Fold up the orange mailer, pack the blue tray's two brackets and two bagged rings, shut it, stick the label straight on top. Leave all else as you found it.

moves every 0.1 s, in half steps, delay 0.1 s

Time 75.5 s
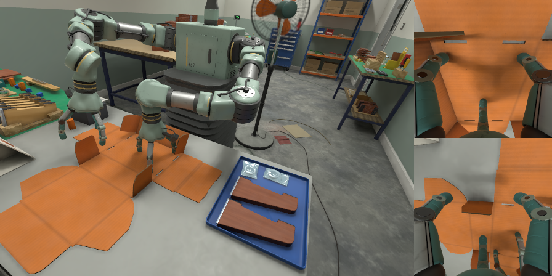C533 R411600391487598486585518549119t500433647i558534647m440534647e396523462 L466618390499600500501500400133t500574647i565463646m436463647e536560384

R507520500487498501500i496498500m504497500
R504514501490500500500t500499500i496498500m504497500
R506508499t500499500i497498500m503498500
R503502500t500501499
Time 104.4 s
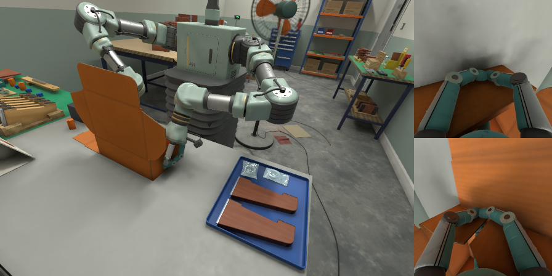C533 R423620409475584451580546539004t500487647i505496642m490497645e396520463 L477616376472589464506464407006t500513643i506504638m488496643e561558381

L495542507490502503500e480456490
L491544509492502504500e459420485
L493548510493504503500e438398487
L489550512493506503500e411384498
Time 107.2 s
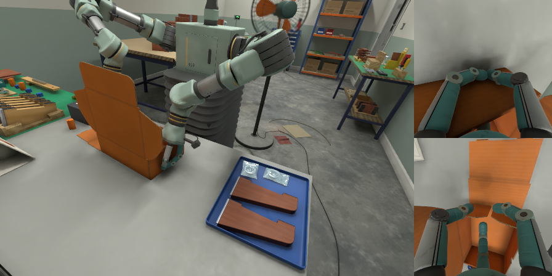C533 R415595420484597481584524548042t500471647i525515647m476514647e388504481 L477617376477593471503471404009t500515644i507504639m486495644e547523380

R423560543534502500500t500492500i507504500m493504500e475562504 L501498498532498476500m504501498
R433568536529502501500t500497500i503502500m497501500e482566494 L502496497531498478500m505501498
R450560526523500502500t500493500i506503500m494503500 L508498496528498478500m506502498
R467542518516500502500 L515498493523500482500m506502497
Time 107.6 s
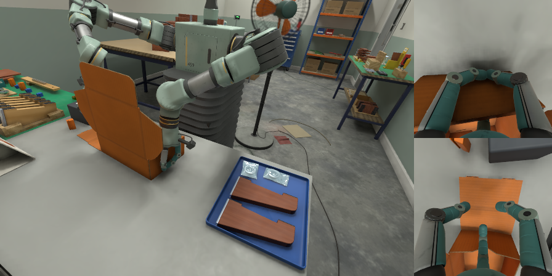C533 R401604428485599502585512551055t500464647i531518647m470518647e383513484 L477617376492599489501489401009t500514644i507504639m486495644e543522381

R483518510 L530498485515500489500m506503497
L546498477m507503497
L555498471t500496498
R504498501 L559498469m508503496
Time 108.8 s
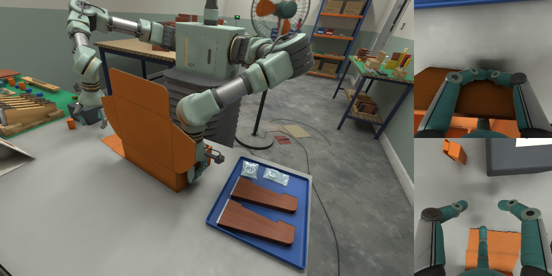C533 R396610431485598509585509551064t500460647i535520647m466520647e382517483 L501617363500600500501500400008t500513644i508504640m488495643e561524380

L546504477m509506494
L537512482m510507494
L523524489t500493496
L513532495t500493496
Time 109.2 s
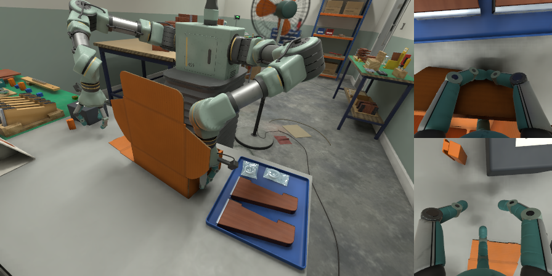C533 R396609431485598509585509551064t500460647i535520647m466520647e382517483 L509617358500600500501500400007t500513643i508504640m488494643e568525380

L506534499i499500499m510508494
L504528501
L504528501
Lm509509496
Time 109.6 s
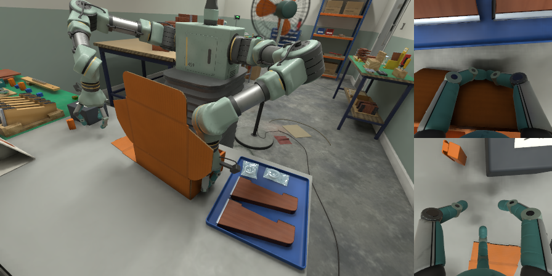C533 R396609431485598509585509551064t500460647i535520647m466520647e382517483 L510620357499600500501500400006t500512642i508504639m489494641e569527380

Lt500504502i505488506m498499503
Lt500502502i500491504m500500503
R501498498 Lt500497500i494496500m505503500
Lt500495499i488502496m508505499
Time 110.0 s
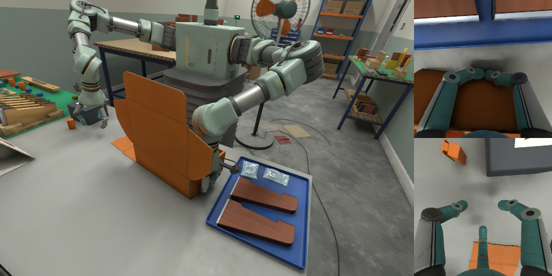C533 R396610431485598509585509551064t500460647i535520647m466520647e382517483 L510620357499600499502499400008t500512642i511499642m489493640e569527380

Lt500496499i490501496m507505499
Lt500498500i492500497m505504500
Lt500501501i495498499m502503502
Lt500503502i498496500m500501503
Lt500504502i499495501m499500504
Lt500505502i500495501m498500504
Lm497500504
Lt500504502m498500504
Rt500492500i507505500m492505500 Lt500503502i498496501m499500504
Rt500483500i515509500m485509500
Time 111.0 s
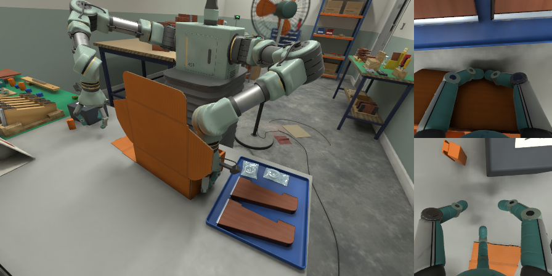C533 R396609431485598509585509551064t500460647i535520647m466520647e382517483 L510620357499600499501499400008t500512642i510499642m489493640e569527380

Rt500477500i521512500m479512500
Rt500475499i523513499m477513499
Rt500474499i522513499m478513499
Rt500475495i523513494m477513494
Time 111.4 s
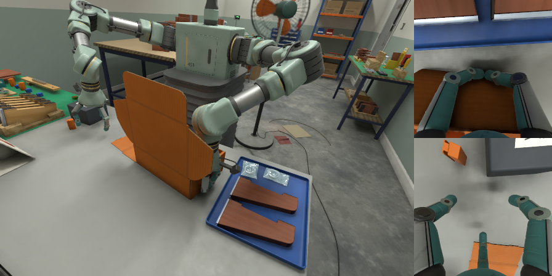C533 R396609431485598509585509551113t500435647i556532648m445532648e382517483 L510620357499600499501499400007t500512642i510499642m489493640e569527380

Rt500476490i523513488m477513488
Rt500475483i524514484m476514484
Rt500481486i519511486m481511486
Rt500489490 Lt500502502i497497500m500501503
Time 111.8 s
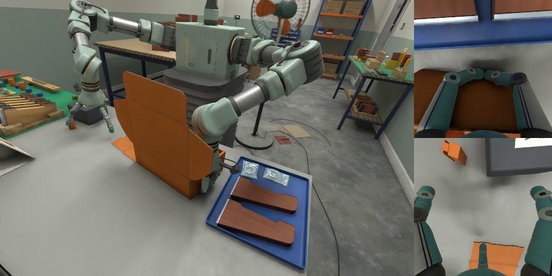C533 R396609431485598509585509551142t500402637i585549637m416549637e382517483 L510620357499600499501499400007t500512642i510499642m489493640e569527380

Lt500501501i496497499m501502502
Rt500500499i500500499m500500499
R508498506t500502501i498499502m502499502
R516500519500502500500t500505503i494497505m506497505
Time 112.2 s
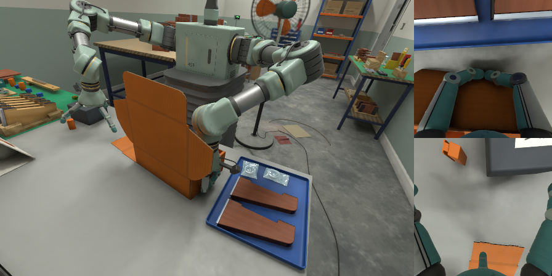C533 R396609431485598509585509551142t500391627i595555629m405555629e382517483 L510620357499600499501499400007t500512642i510499642m489493640e569527380

R531504539500506500500t500501501i498499501m502499501 L505526506t500500501i495498499m502502502
R546508563500510500500t500504503i494497505m506496505e481520530 L505528506i494498499m503503502
R550508568500510500500t500500501i501501499m499501499e480524532 L505530506
R541506559500508500500t500504503i496498503m504498503 L505532506
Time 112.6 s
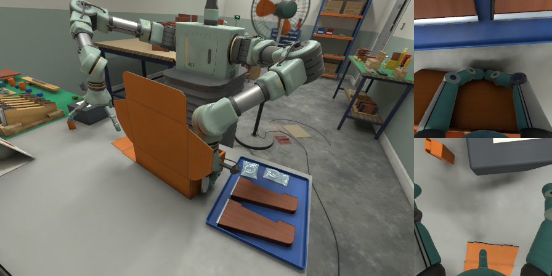C533 R401610437485598509587509549142t500395630i590552633m410552633e381518486 L510620357499600499501499400007t500512642i510499642m489492640e569527380

R526502536500506500500t500499500i502501499m499501499 L507534505
Rt500504502i496497503m505497503 Lt500501501i496497499m501502502
Rt500499500i501501498m498501498
Li497497500m500501503
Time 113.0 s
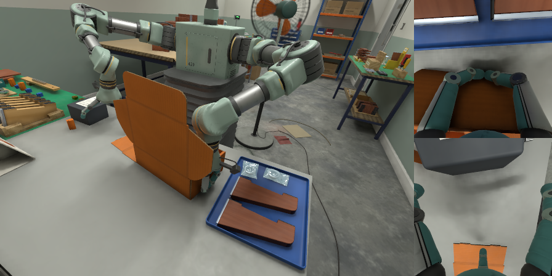C533 R406611445485598509589509545142t500397632i589552634m412551634e378520490 L510620357499600499501499400007t500512642i510500642m489493640e568527380

Li496497499m501502502
L505534506t500499500i493499498m504504501
Lt500498500m505504501
Lt500497500i491500497m506505500
Lt500497499i491500496
hold
Lt500498500i492500497
Lt500497500
Lt500496499i490500496m507506499
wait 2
R503516500496500495500 Lt500497500i491500497m506505500
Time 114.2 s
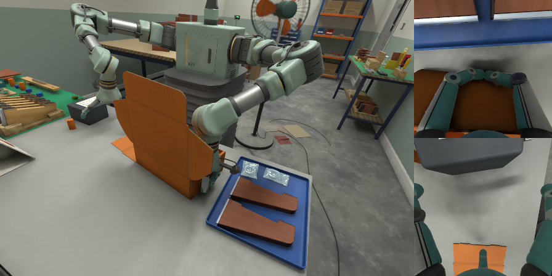C533 R406611445485598509589509545142t500396631i589552633m410552632e378520489 L510620357499600499502499400006t500511642i509500642m489492639e568527380

R502534501494500491500
R502544501495502489500
R503538500496502492500
R504528498 Lt500499500i493499498m505504501
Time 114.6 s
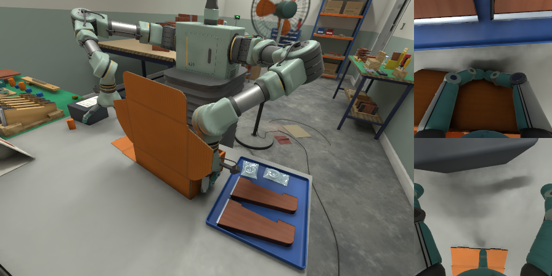C533 R406618445491599507590505544142t500396631i589552633m410552632e377526492 L510620357499600499502499400006t500511642i509500642m489492640e568527380

R504520498 Li494498498m504504501
R505512496 Lt500500501m503503502
R507506493 Li495498499
R511502491 Li494498498m504504501
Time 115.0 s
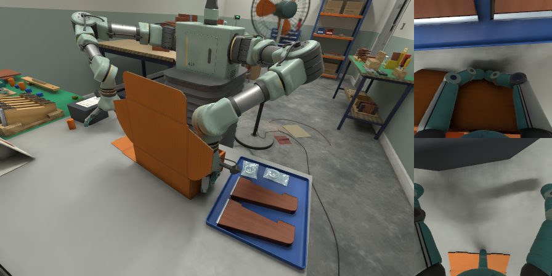C533 R407620445492599506590505544142t500396631i589552633m410552632e376528492 L510620357499600499502499400006t500511642i509500642m489492640e568527380

R513500489 Lt500499500
R514500490
R515502489
R514504490498498496500m496501497 Lt500498500i492499497m505505500
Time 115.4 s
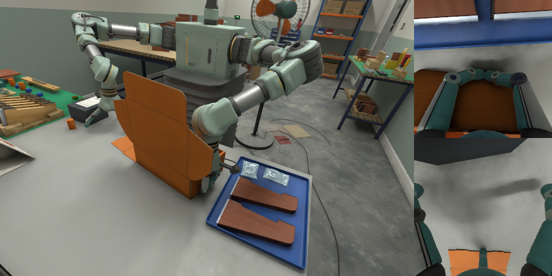C533 R408620444492600505590505544142t500396631i589552633m413551635e377528491 L510620357499600499502499400007t500511642i509500642m489492639e568528380

R510504493494498491500m494503496 Lt500496499i490500496m507505499
R506502495490500486500m491504494 Lm508506499
R506496495489500485500m489505492 Lt500495499i489501495
R507488493489500485500m487506490
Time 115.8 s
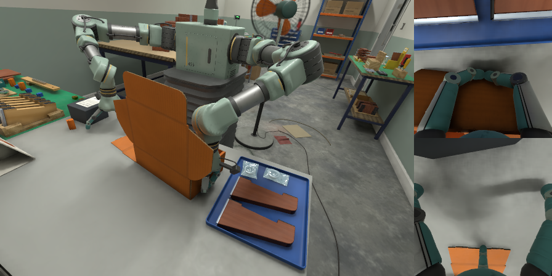C533 R409621443501600500590500544142t500396631i589552633m417548638e375531495 L510620357499600499502499400006t500511641i509500642m489492639e568528380

R511480491490498486500m485507489
R515474489492500487500m483508487
R519472484493500490500m482509485 Lt500497499i491500496m507506499
R525470479494500491500m480510483 Lt500497500i491500497m506505500
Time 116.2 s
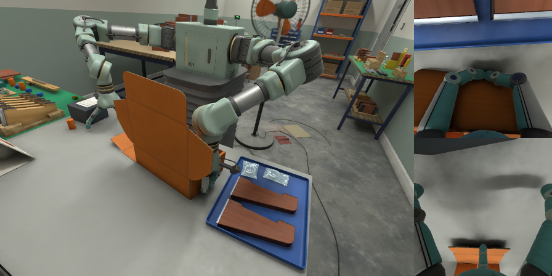C533 R410618442508600495590495544142t500396631i589552633m417548638e374531500 L510620357499600499502499400006t500511642i509500642m490492639e569528380

R530474475i502500499m481510482
R534486473503500502500t500499498i503501498m488506487 Lt500498500i492499497
R534502473506500509500m491505489e520490441 Lm505504500
R533522474510500514500m495503493e527494424 Lt500499500i494498498m504504501
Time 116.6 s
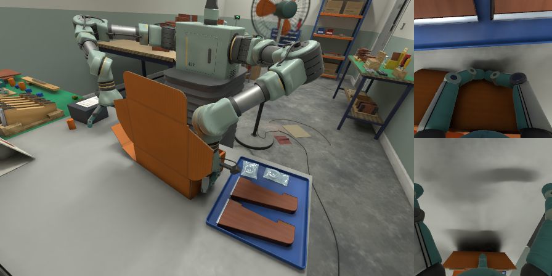C533 R415615438510599494589494544142t500395630i591552632m398558623e374530498 L510620357499600499502499400006t500511642i509500642m489492639e569528380

R528534478512500518500m498502496 Lt500500501
R523532482513500519500m498502496
R522528484512500518500m499501496 Lt500498500i492499497m505505500
R524518483508500513500m500500497
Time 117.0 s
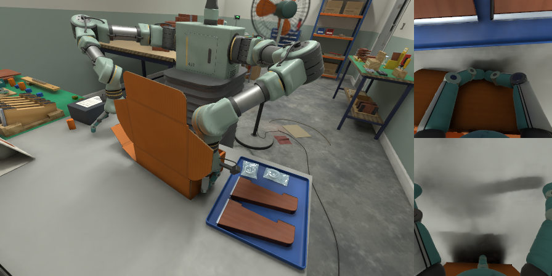C533 R420620435500600501590500544142t500395630i591553632m400557624e379530484 L510620357499600499502499400006t500511641i509500642m489492639e568527380

R528510481m501499497 Lm506505500
R527502480m502499497
R525498479m500500494
R519490484498500499500m498502491
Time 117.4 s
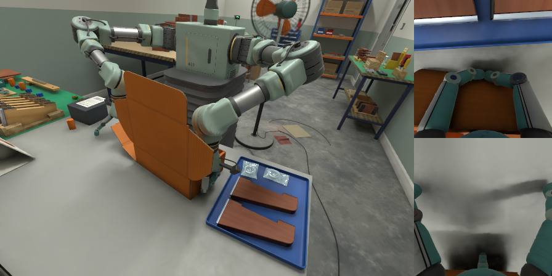C533 R424622432495600503590503544142t500395630i591553632m404555629e384531476 L510620357499600499502499400006t500511641i509500642m489492639e568527380

R514482490498500496500t500502503i499499501m502499498
R511472495498504496500m505497503
R514464498498506496500t500504503i496498502m506497503
R519456494496508495500t500503502m504498501
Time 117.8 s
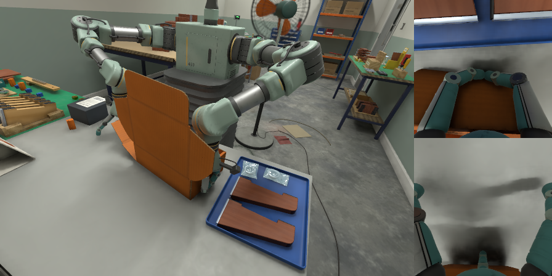C533 R426619430497600502590502543142t500396632i590552632m407553632e385530475 L510620357499600499502499400006t500511642i509500642m489492639e568527380

R521450488496506495500t500505503i496498503m502499500
R526448481496504495500m504498503
R526446477495502494500i495497503m504498503
R529450474494502491500t500510505i484491509m514492509
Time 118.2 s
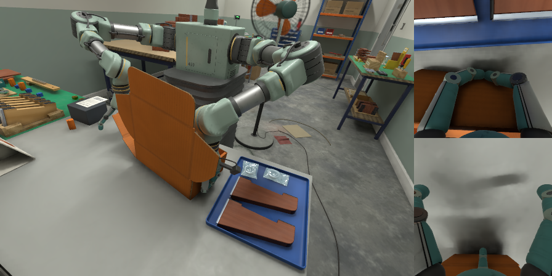C533 R430611428500600499592500540142t500401635i586550636m413550635e385526476 L510620357498600499501499400006t500511641i509500642m490492639e569528380

R528452471493502490500t500515508i478487511m520488510
R528458468493502490500t500522509i469482511m529483510
R529464467491502489500t500526509i467481508m531482508
R529470467490502490500t500493499i514508496m486508496
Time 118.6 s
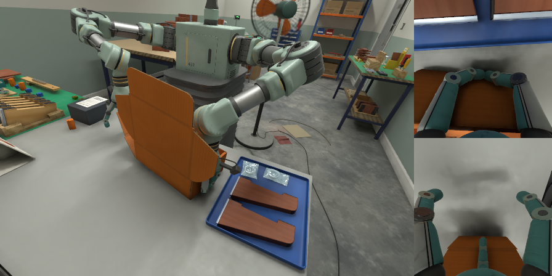C533 R435603423506600495592496539128t500421644i558534648m440535647e386524475 L510620357499600499501499400006t500511641i509500642m490492639e569528380

R530474468489502492500t500487498i522513495
R529478467487500493500i522513493m472516489
R528484468486500495500i507504497m484509492
R521488474488500496500m489506494
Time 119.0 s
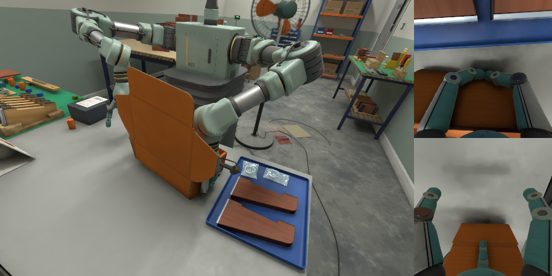C533 R440598417511599488592494539142t500413644i574543644m423545643e387523474 L510620357499600499501499400006t500511641i509500642m490492639e568527380

R516492482m494503496
R508496489496500499500m498500498
Rt500501500m500499500
Rm501499500
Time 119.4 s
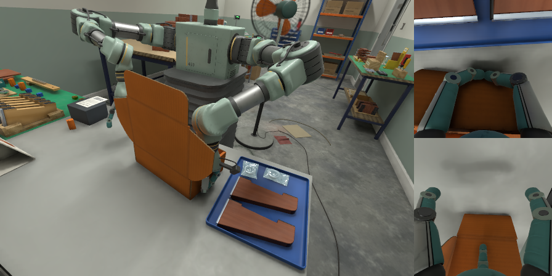C533 R443597414512598483592495539142t500413644i575543644m418548640e387524472 L510620357499600499501499400006t500511641i509500641m490492639e568527380

R501498498m502498501
Rm502498501e500496500
Rm502498501
Rm502499501
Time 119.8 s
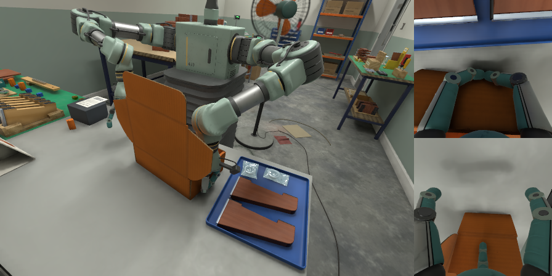C533 R443597414512598483592495539142t500414644i575543644m422545642e387524472 L510620357499600498501498400006t500511641i509500641m490492639e568527380

Rm501499501
Rm501499501
hold
Rm501499500
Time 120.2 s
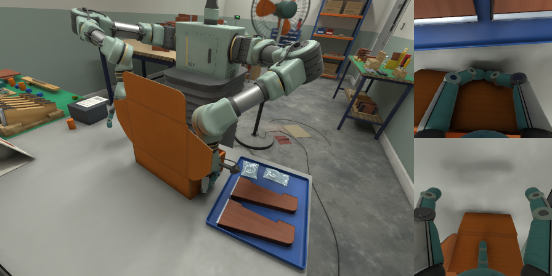C533 R443597414512598483592495539142t500414644i575543644m424543644e387523472 L510620357499600498501498400006t500511641i509500641m490492639e568527380

hold
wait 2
Rm499501499
R501502498
hold
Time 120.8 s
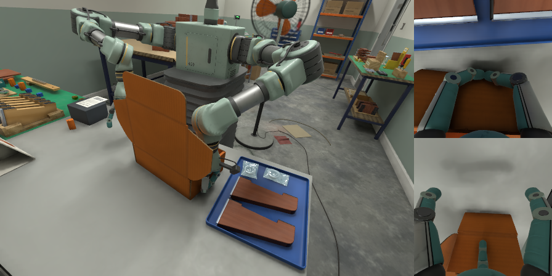C533 R443597414512598483592495539142t500414644i575543644m426542644e387523472 L510620357499600498501498400006t500511641i509500641m490492639e568527380

Rm498502500
hold
hold
hold
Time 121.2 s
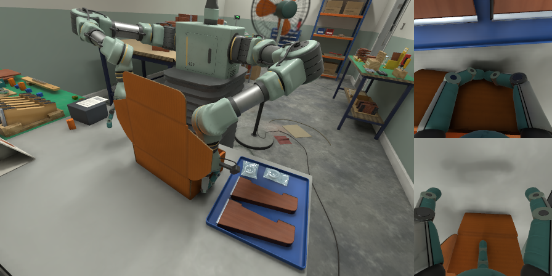C533 R443597414512598483592495539142t500414644i575543644m425543644e387524472 L510620357499600498501498400006t500511641i509500641m490492639e568527380

R504498498t500500501i499499501
R506498495498500499500t500503502i497498502m502499501
R510498490496500499500t500506503i494496503m508495504
R512498487494500498500t500512504i486492505m516491506
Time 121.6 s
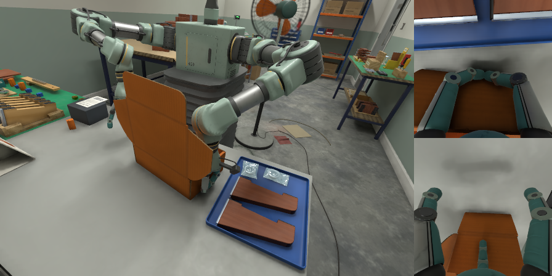C533 R443597413513598482592495539142t500415645i573542645m427542645e387524472 L510620357499600498501498400006t500511641i509500641m490492639e568527380

R513498485494500498500t500520505i474485507m527484507
R513498485494500498500t500522505i472484506m529483505
R513498485494498498500t500525503i468482502m532482499
R516498484494498498500t500513500i483491499m516491497
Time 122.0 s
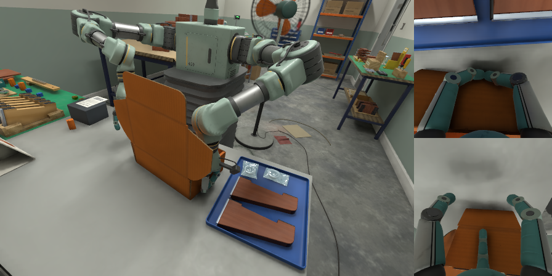C533 R445597411514597478592496539094t500439652i546527653m457525653e388525471 L510620357499600498501498400006t500511641i509500641m490492639e568527380

R516498484494498498500t500507498i492495497m505497497
R515498486494500498500t500496495i510506494m485508494
R512500487494500498500t500491496i518511496m474515494
R512500487494500498500t500503497i507504497m484509495
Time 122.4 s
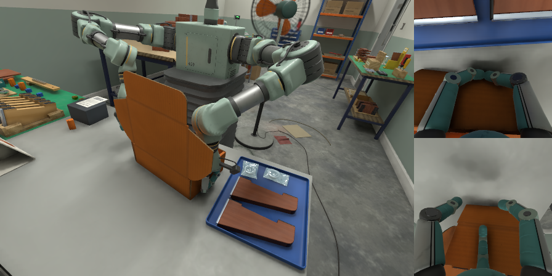C533 R448597408515595474592496540085t500445648i542524648m458524647e389526470 L510620357499600498501498400006t500511641i509500641m490492639e568527380

R512502487494500498500t500498499i507504499m484509496
R512502487494500498500t500496499i506503499m487507496
R512504487494498498500t500485500i514508500m481511497
R512504487495498497500t500497500i504502500m490506499
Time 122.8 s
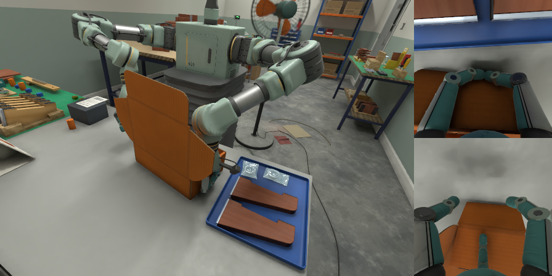C533 R449597406517594471592496540102t500442647i549529647m446531643e389527469 L510620357499600499501499400006t500511641i509500641m490492639e568527380

R515504486495498497500t500496500i505503500m486507499
R516504484494500498500t500501500i499500500m488506500
R517506483494500498500
R517506483494500498500t500503499i498499499m496501501
